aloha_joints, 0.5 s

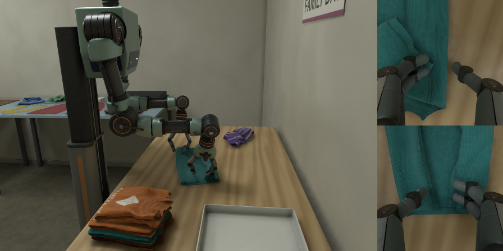R joints 1 -7 88 12 -98 0, 389 -119 36, -15 32 -94, 99 5 -14, 40, tips 0 -29 146, 12 28 147, -12 28 146. L joints -18 -5 108 13 -96 -1, 293 148 40, -10 -30 -95, -100 3 9, 36, tips 0 27 146, 12 -26 147, -12 -26 147. Torso joints 856. Base. Camera 344 -1243 565, 0 96 -28, 100 -1 -3
[-0.320, -0.084, 1.891, 0.220, -1.673, -0.023, 0.28, 0.000, 0.027, 0.146, 0.012, -0.026, 0.147, -0.012, -0.026, 0.147, 0.020, -0.123, 1.542, 0.207, -1.708, -0.005, 0.32, 0.000, -0.029, 0.146, 0.012, 0.028, 0.147, -0.012, 0.028, 0.146, 0.856, 0.000, 0.000, 0.000]

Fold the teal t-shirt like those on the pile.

[-0.385, -0.099, 1.943, 0.206, -1.663, -0.036, 0.28, 0.000, 0.026, 0.146, 0.012, -0.026, 0.147, -0.012, -0.026, 0.147, -0.076, -0.139, 1.644, 0.190, -1.720, -0.015, 0.32, 0.000, -0.028, 0.146, 0.012, 0.028, 0.147, -0.012, 0.028, 0.146, 0.856, 0.000, 0.000, 0.000]
